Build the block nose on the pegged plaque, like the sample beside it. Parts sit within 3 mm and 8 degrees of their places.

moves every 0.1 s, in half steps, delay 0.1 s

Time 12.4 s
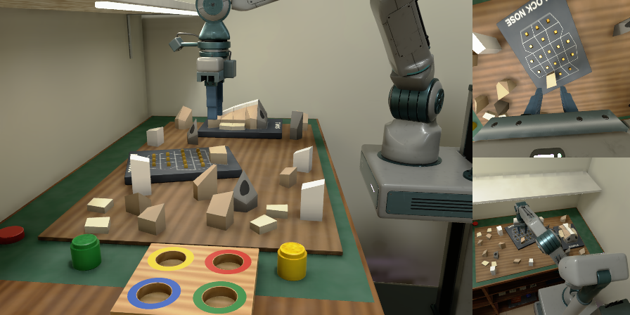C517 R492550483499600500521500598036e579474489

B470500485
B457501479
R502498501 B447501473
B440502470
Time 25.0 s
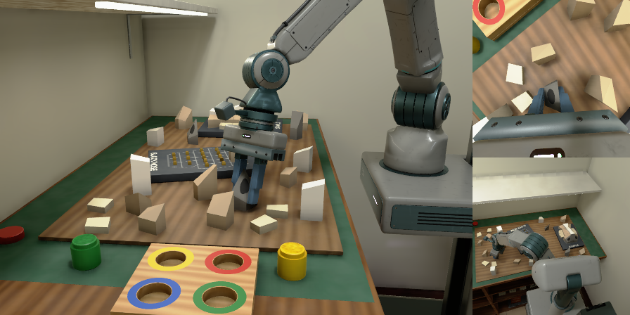C517 R507576429483597480422500563026e583469471

R479426532502530497500
R470416548503546495500
R464420558505558496500
R461440568506566494500
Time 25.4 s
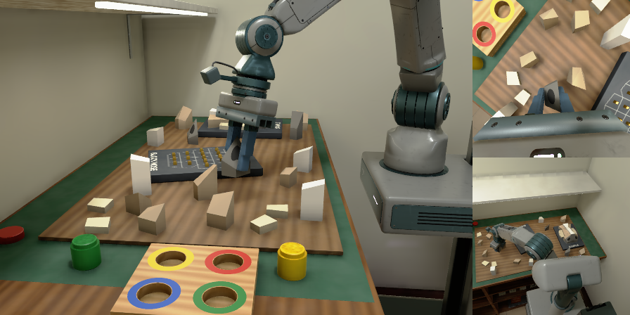C517 R501560438481597487445500583026e587466474

R459464576504574493500e497510482
R452492583504580493500
R453510586505584496500
R451524589505586499500
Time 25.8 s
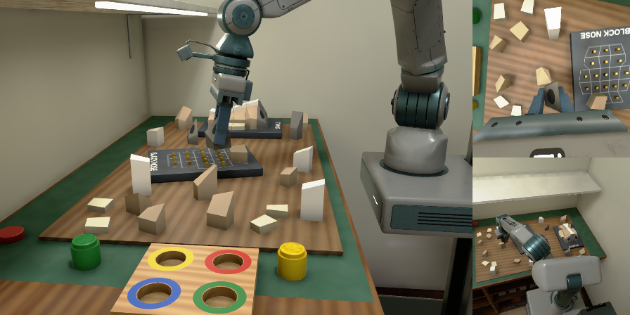C517 R492556455483598501499499600026e584469470

R451532589504588500500
R449538588505588503500
R447538587504588505500e443558463
R448532586505584507500
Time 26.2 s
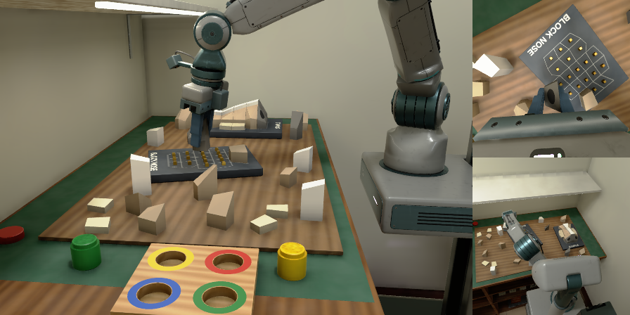C517 R481563473486598514559497581026e573479462

R448526583505580507500
R449516577505574507500
R451510569503568506500
R456508556503558506500
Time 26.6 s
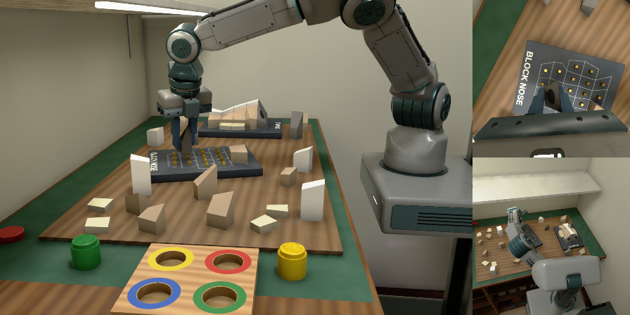C517 R471567489492597523593498538026e560492460

R465508545501544505500
R482506524500524504500
hold
R500498500
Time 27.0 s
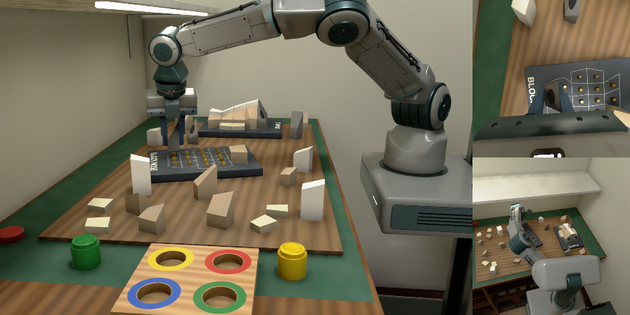C517 R466568495495597525598501518026e554497462

hold
R500500500
R501506498
R499512497502500501500
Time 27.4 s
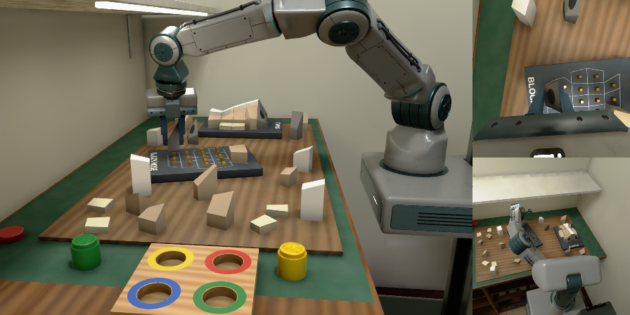C517 R466569495495597525598501518026e554497462

R498516499
R498516499
R499514502
R499512502
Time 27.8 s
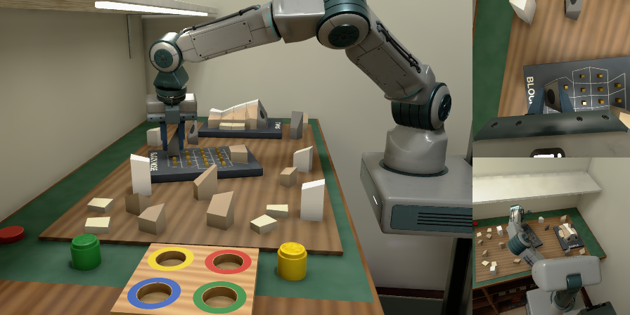C517 R466572495494596526598501518026e553498461

R500508500
hold
hold
R500502500500500500510
R500502500500500500508
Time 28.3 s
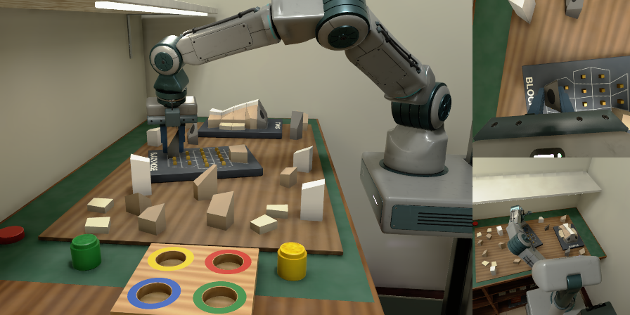C517 R466573495494596526598501518026e553499461

hold
hold
hold
hold
R506486466
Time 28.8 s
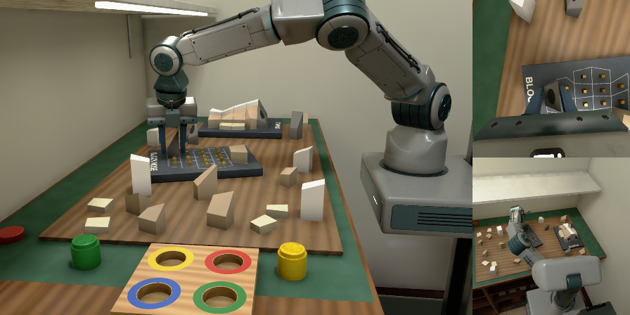C517 R466573495494596526598501518034e553499461

R510474434500496500500e522498474
R502472428498480499500e521494480
R492482445496462495500e507490500
R480492463493442492500e496486519
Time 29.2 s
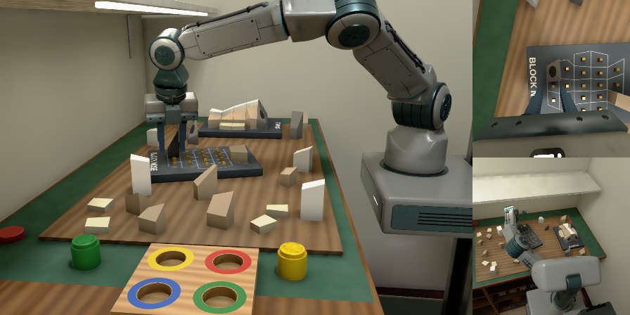C517 R466568482492597524595500531034e557497458

R472498472493428492500e488486528
R465504485494418494500e485486535
R464508495496414495500
R461510503498410496500
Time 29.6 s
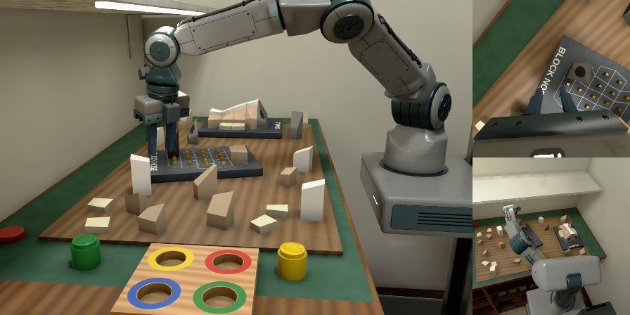C517 R459569478486598514563498578034e553495465

R458510508497410498500
R460510514497416501500
R463508516497422501500
R469508514497434501500
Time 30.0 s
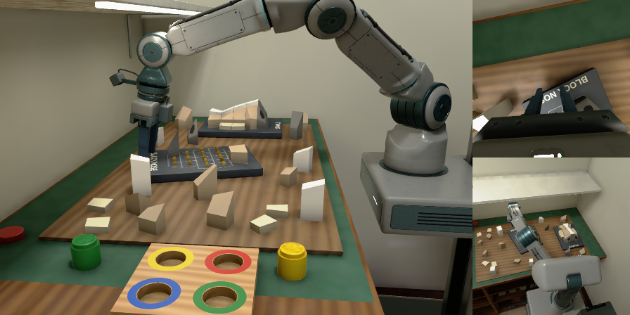C517 R451571481482598503506499600034e547494476

R473508515497448501500
R485504510497470501500
hold
hold
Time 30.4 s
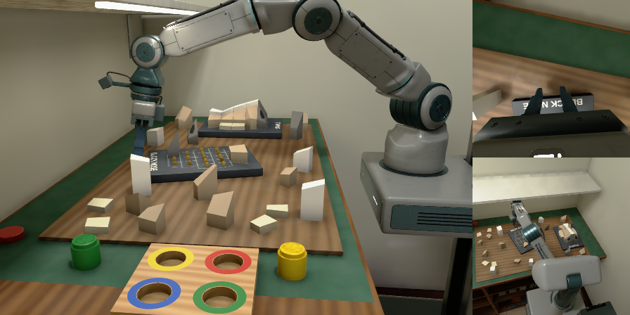C517 R447572483482598496481500598034e544495482

hold
hold
R500500500
R500512500500500500536e499508490
R500532500
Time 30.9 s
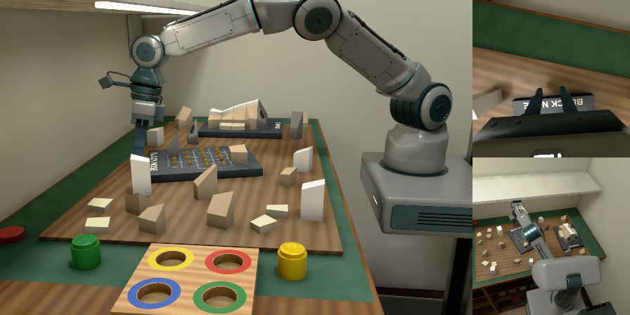C517 R447573483482598496482500598042e544495481

R503540499
R503530502
R510512503
R519504504
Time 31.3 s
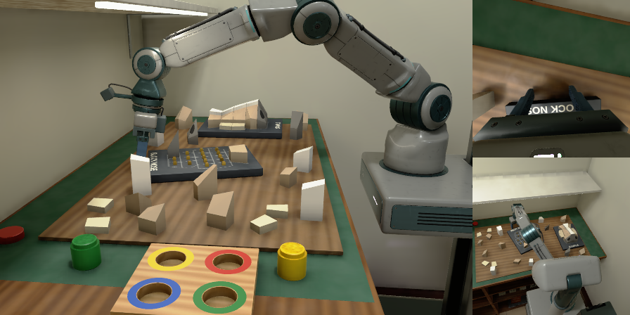C517 R448579483482598496482500598070e543497480

R529500505
R540500507501500498500
R546502508
hold
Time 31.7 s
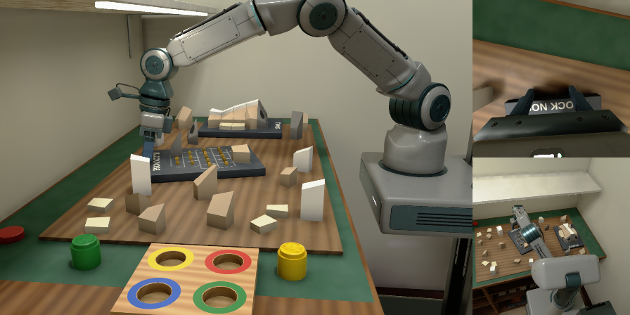C517 R453579484480598497482500598070e547491480

hold
R517506503
hold
hold
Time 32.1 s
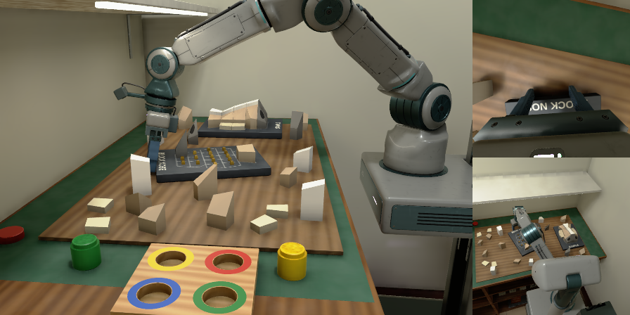C517 R454579484480598496482500598070e548490480

R531506506
R548506509
R563506511
R566508513
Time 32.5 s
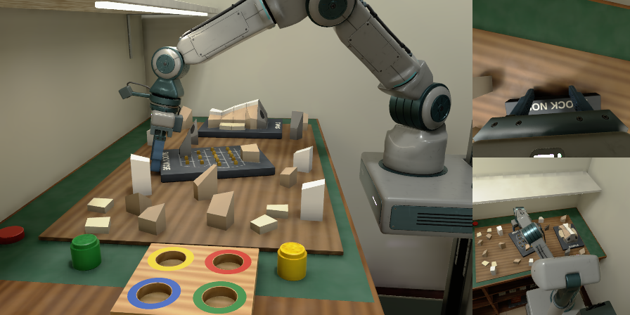C517 R458578484479598496482500598070e552486480

R558508512
R542506508
R531506506
hold
